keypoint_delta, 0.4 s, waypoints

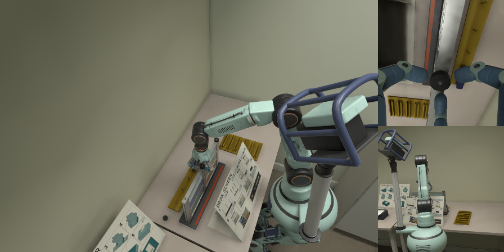R -11 1011 691, -1 100 0, -68 -1 73, 38, tips 0 -27 132, 24 14 132, -23 13 133. Base. Camera 1266, -6 72 69, 100 8 0

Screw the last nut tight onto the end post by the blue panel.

R459465488513500509487500491t500500500i501500500m500501500 B500500500
